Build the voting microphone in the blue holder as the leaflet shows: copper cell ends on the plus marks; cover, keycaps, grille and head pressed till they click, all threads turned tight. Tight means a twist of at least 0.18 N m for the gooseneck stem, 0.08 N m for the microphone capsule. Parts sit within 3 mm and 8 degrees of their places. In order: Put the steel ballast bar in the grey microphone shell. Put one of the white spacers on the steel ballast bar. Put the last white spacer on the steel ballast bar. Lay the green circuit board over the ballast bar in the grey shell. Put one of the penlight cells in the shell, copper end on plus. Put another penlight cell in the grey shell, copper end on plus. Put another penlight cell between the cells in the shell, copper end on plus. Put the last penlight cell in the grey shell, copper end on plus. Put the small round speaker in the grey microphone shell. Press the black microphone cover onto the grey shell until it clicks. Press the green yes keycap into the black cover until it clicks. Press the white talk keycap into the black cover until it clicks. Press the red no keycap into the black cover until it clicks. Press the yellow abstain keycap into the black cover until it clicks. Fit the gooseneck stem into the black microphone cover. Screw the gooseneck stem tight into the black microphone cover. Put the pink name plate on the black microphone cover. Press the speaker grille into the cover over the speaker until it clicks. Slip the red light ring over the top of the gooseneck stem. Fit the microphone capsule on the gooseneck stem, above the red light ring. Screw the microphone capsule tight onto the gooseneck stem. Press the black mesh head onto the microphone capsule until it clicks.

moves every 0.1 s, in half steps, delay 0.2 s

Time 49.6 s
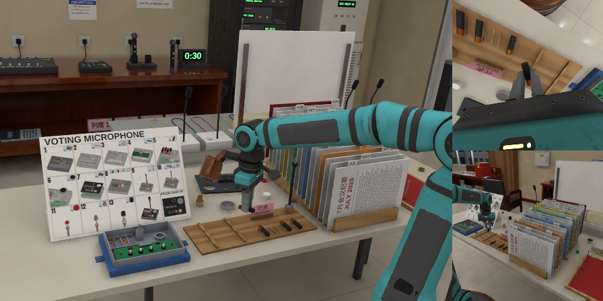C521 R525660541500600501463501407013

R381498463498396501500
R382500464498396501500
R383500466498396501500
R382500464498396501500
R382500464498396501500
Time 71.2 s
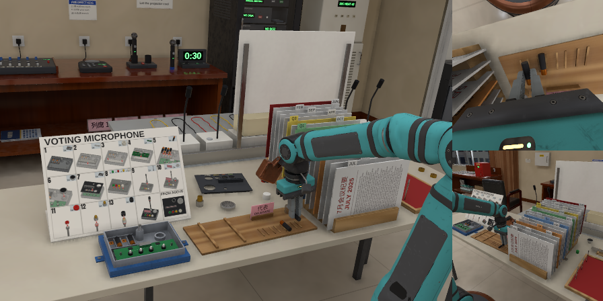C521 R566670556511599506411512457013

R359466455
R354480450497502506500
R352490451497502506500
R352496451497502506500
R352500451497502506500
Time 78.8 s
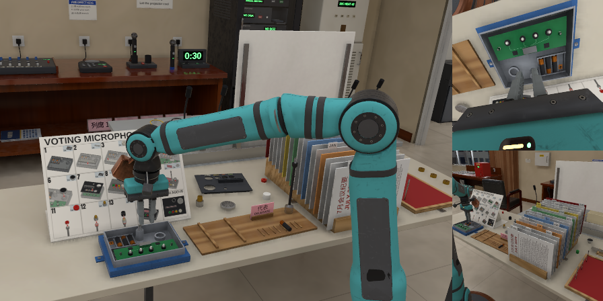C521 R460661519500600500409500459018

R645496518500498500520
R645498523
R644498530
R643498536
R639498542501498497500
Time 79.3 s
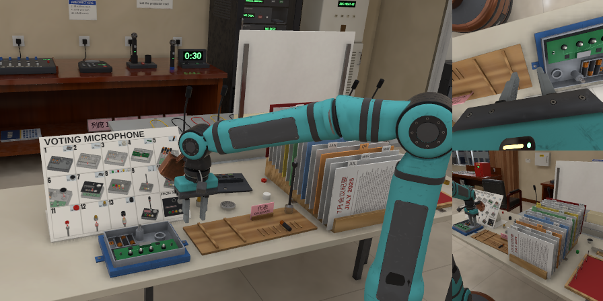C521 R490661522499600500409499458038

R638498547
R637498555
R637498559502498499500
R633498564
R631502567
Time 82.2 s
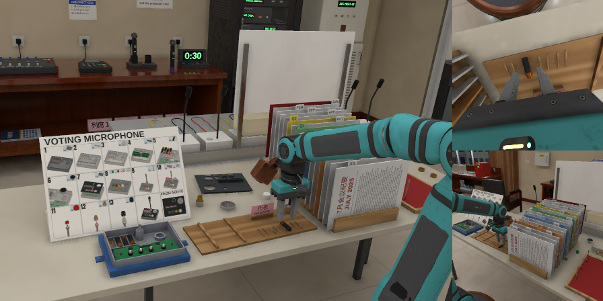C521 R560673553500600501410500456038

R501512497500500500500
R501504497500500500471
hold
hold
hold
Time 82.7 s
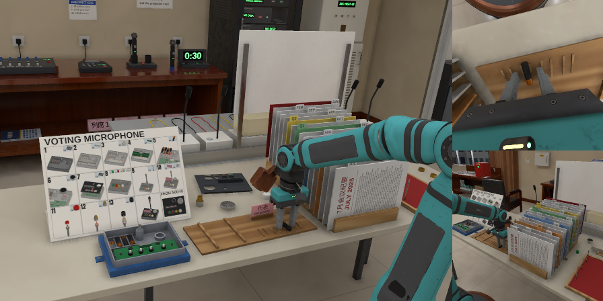C521 R560680553500600500410500456028

R502496499
R500482500500500500495
R496466497500500500504
R479446491
R456434483
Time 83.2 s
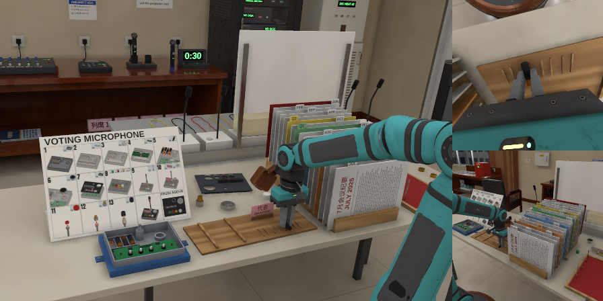C521 R560678553500600500410500456013

R419436474
R389448465
R370468459
R361482455498502501500
R359492455
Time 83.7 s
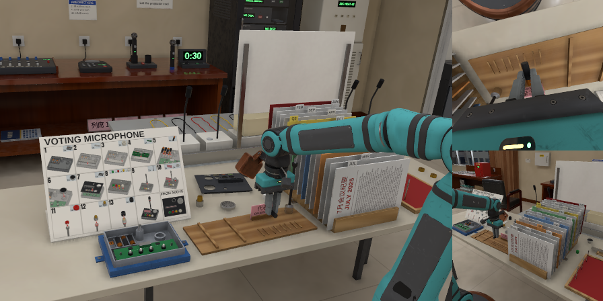C521 R545666548501600501410501456013

R358496453
R358498453499502503500
R358500453
R359500455
R359500455498502501500
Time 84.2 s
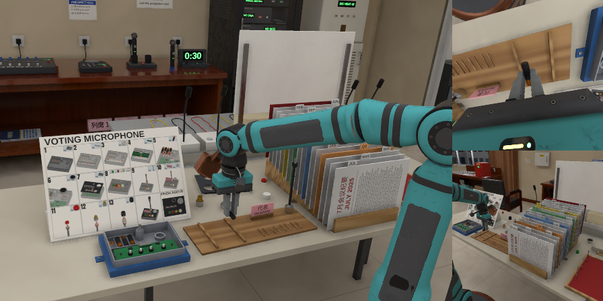C521 R512664538501600501410501457013

R359500455
R359500455
R359500455
R359498455499502503500
R359498455
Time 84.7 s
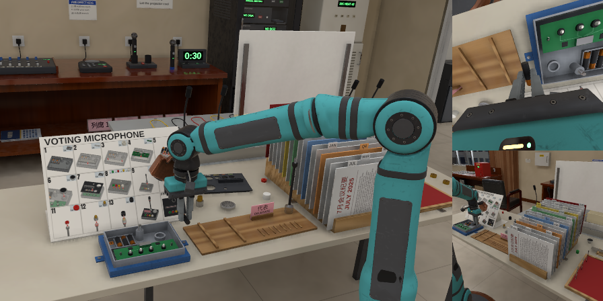C521 R480664528501600500409501458013

R359498455
R364502456
R375508459
R400520468
R428532478500502500500
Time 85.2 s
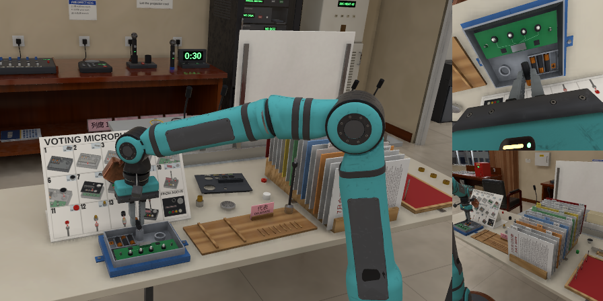C521 R448664518500600500409501459013

R461536487
R485530494
R499516498
hold
hold
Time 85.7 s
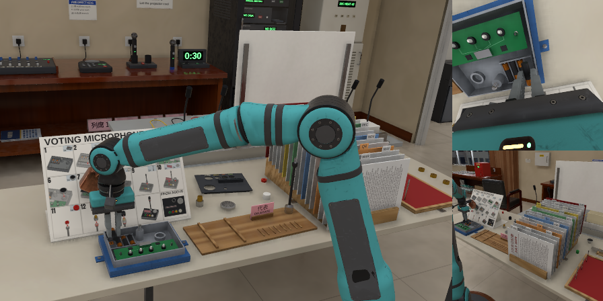C521 R435671514501600500409501460013

hold
hold
hold
hold
R504496498
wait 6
R502500499
R500504500
R500508500
R500508500
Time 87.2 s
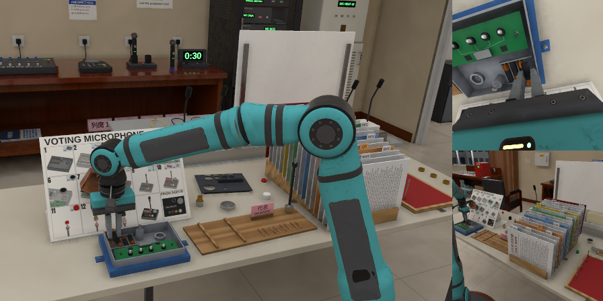C521 R436672514501600500409501460013

R502508499
R502510499
R502510499
R502510499
R502508499
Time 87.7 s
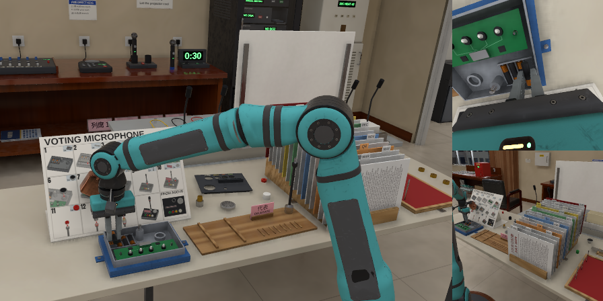C521 R435674515501600500409501460013

hold
R501502497
hold
hold
hold
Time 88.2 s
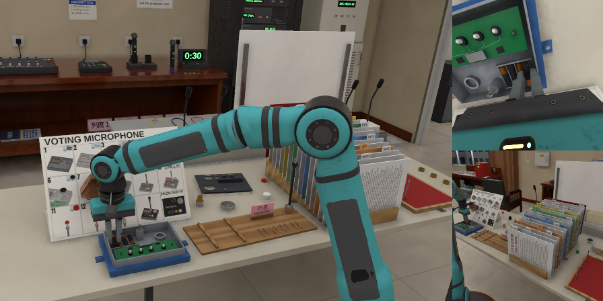C521 R435677515501600500409501460013

R502498499499500503510
R502498499499500503504
R502490499
R501474497
R502446499
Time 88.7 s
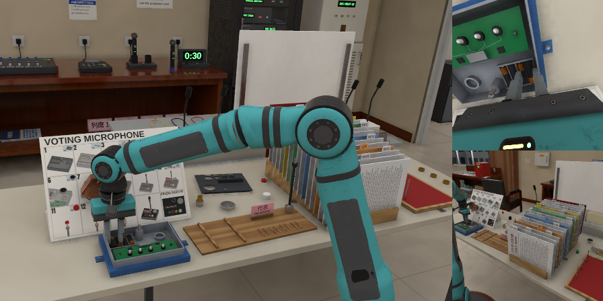C521 R436677515500600500409500460023

R502418499
R502396499
R501378497
R503408496
R502476499
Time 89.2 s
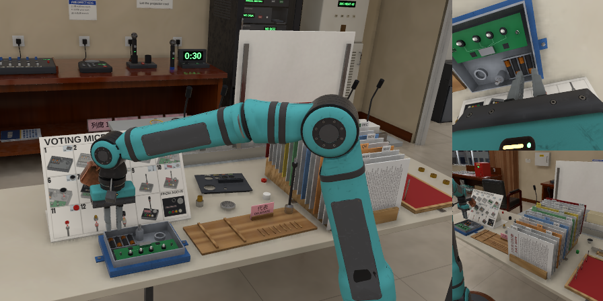C521 R435664515499600500409499460017

R502532499501500497540
R502546499501500497540
R503530496500500500540
R504510498501500502528
hold
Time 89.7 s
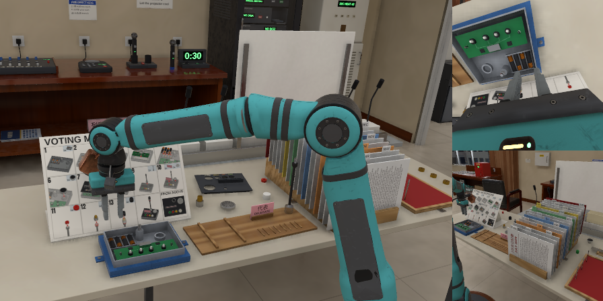C521 R435658515500600500409500460038

R502498499500500500500
hold
hold
hold
hold
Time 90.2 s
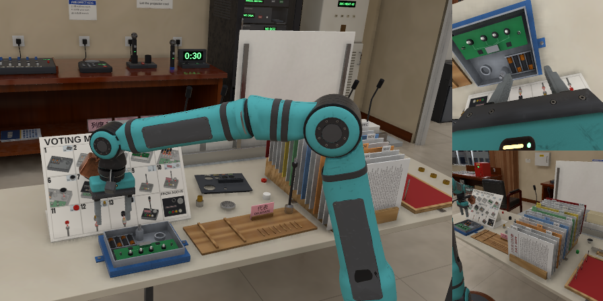C521 R435660515500600500409500460066

B501498500
B503491500
B506482500
B509472500
B513464500
B516456501
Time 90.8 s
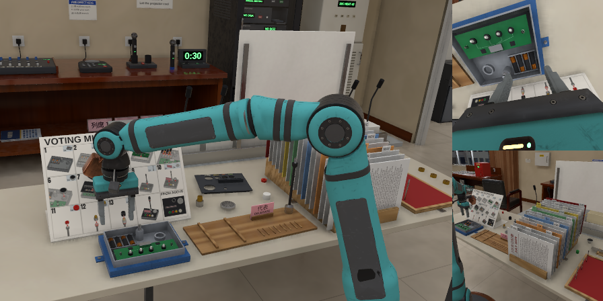C521 R439660516500600500409500460066

B518449501
B519443500
B521439500
B522436501
B523434501
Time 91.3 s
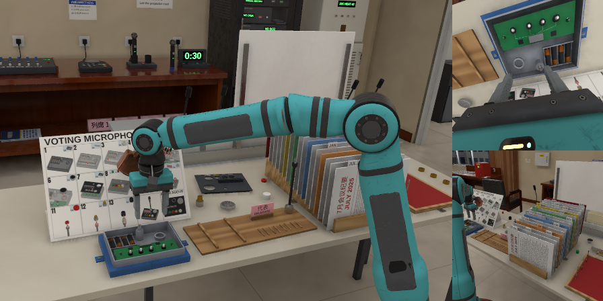C521 R459660525500600500409500459066

B523434500
B522436500
B521439500
B519443500
B518448500
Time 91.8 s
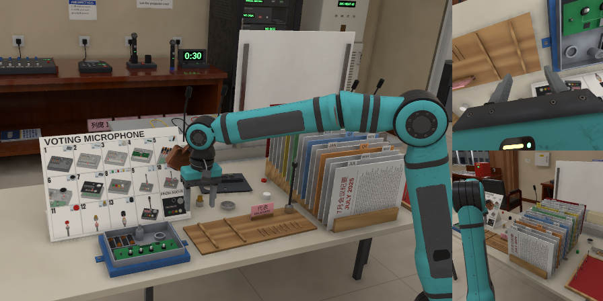C521 R496660541500600500409500459066

B516455501
B513463501
B509472500
B506481500
B503491500
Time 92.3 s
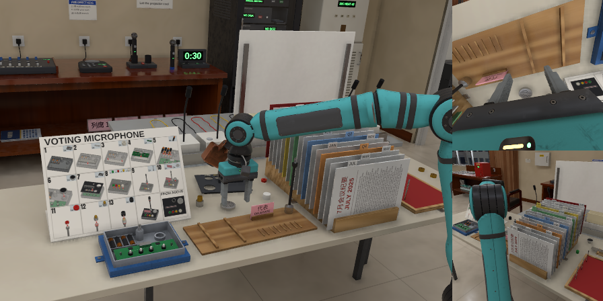C521 R521660552500600500409500459066

hold
hold
hold
hold
R506482499
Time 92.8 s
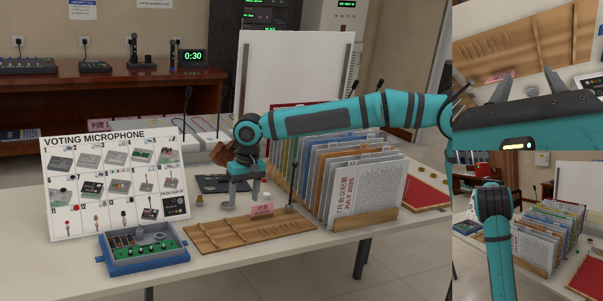C521 R526660554500600500409500459066

R512466498
R530442497500498500500
R549426498500496500500
R572410499501494502500
R591402500503494501500
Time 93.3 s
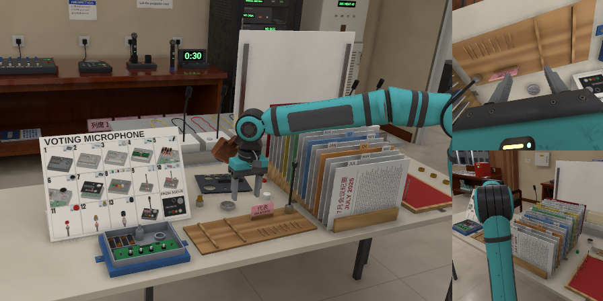C521 R528656554500600500409500459066

R605396499503492501500
R610396501502492499500
R609398504502492499500
R610400508502492499500
R611402514503490501500
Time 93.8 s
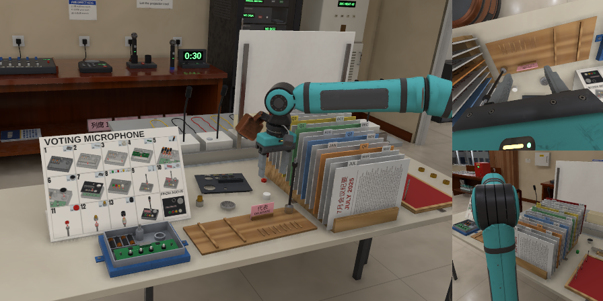C521 R546636554499600501411500455066

R613406527501490502500
R608418550501490502500
R601432575502490499500
R589452599502490499500
R581464615502488499500
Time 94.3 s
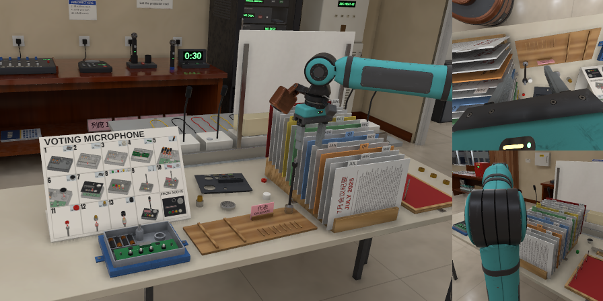C521 R573612559498600502415499448066

R576474625502490499500
R573478629504490500500
R570482631504490500500
R570482631503490501500
R570482631503490501500
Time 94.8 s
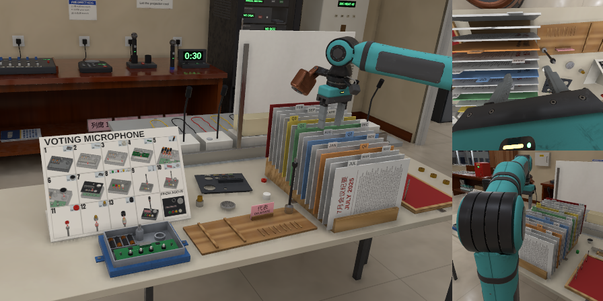C521 R592604585497600502419499441066

R570482631503490501500
R571480630504490500500
R571482632504490500500
R571480632503490501500
R571480632503490501500
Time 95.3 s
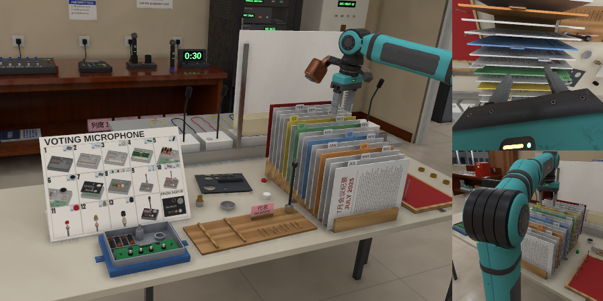C521 R607600615496600503425499434066

R571482632503490501500
R569484633503490501500
R569488633502490499500
R567494634502490499500
R570508631503490501500
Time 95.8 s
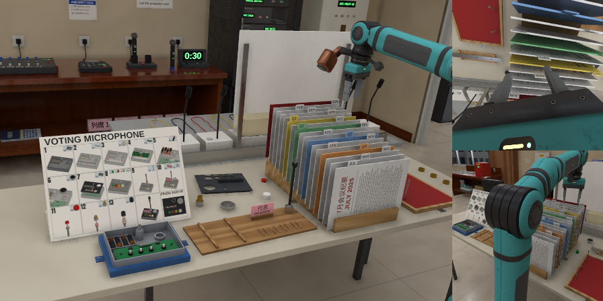C521 R621596641494600504430499429066

R569524626503490501500
R571552612503488501500
R566580596503488501500
R559604579503488501500
R548616567503488501500
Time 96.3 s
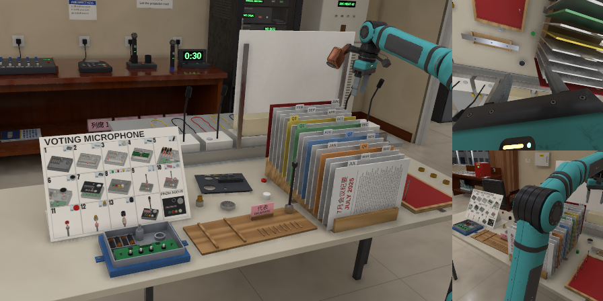C521 R638600674493600505437499423066

R527628558503488501500
R505632550503486501500
R469628540504486503500
R443622534504486503500
R423616531503488501500
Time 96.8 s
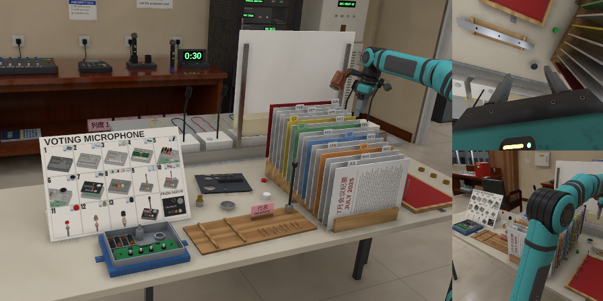C521 R647627690492600505445499417066

R418614529501488502500
R421610527501490502500
R432604521501492502500
R450592514501494502500
R468576508
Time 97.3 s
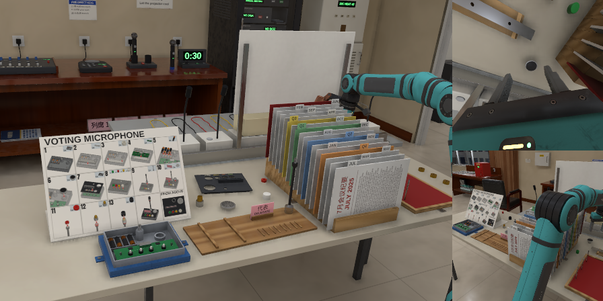C521 R631654697490599505453500412066

R486556503501498502500
R496536500
R502516499
hold
hold
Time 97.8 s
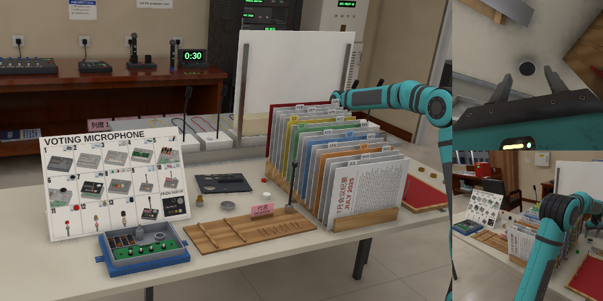C521 R623672700489599505456500410066

R501498497
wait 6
R500514500
R499528503
R499532503
R501522502
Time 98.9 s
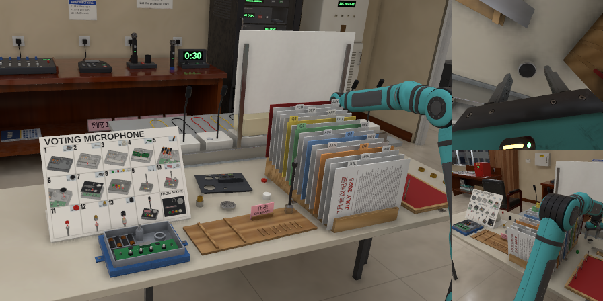C521 R623673700489599505456500410066

R502510499
R501502497501500502469
hold
hold
hold
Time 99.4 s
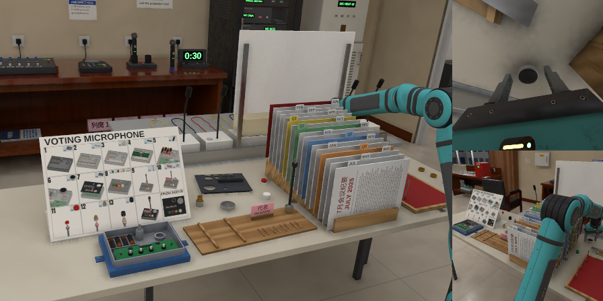C521 R623679700489599505456500410060

R502494499
R502480499500500500493
R502460499
R501432502500496500500
R501406502500494500500
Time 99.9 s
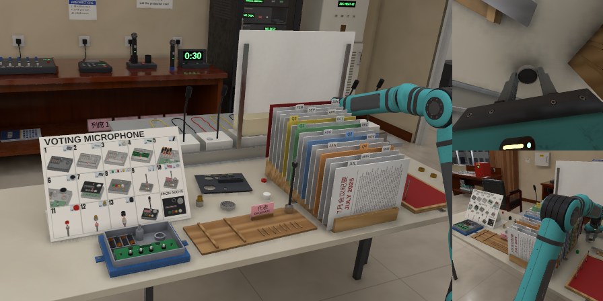C521 R623678700489599505456500410041

R501380506500490500500
R499362507500486500500
R502350508500484500500
R503356505500484500500
R504400503500488500500
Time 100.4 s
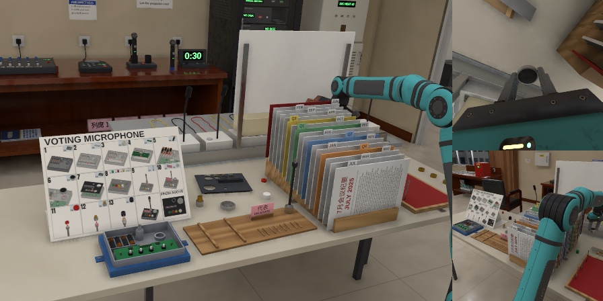C521 R623653702488599505463500407041

R503452501
hold
hold
hold
R507444496500494500500
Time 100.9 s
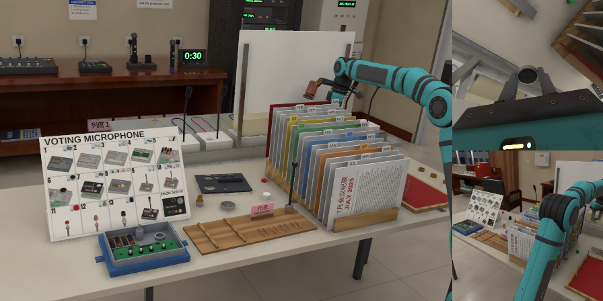C521 R623637702488599504469500405041

R513390491500490500500
R521356472500488500500
R528360451500490500500
R532374425500492500500
R535386406500494500500
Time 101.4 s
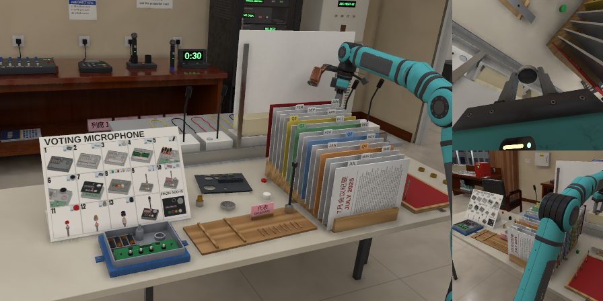C521 R625622701488599503474500404041

R534400388500496500500
R527414378
R510434369
R490454362
R466476359
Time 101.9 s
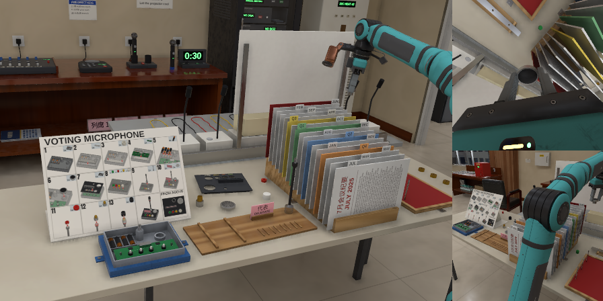C521 R632596677488599503478501402041

R447492362
R431504367
R424508370
R420512371
R419512373
